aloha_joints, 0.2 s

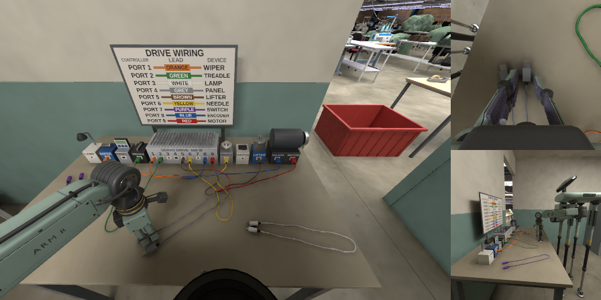R joints -114 105 86 135 -103 -85 -145, 455 241 30, -4 3 -100, 84 55 -2, 30. Torso joints 603. Base. Head 0 40. Camera 241 0 542, 77 0 -64, 0 -100 0
[-1.985, 1.832, 1.499, 2.364, -1.791, -1.481, -2.523, 0.25, 0.603, 0.000, 0.000, 0.000, 0.000, 0.697]

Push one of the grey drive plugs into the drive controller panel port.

[-1.985, 1.825, 1.513, 2.367, -1.778, -1.474, -2.519, 0.25, 0.602, 0.000, 0.000, 0.000, 0.000, 0.696]
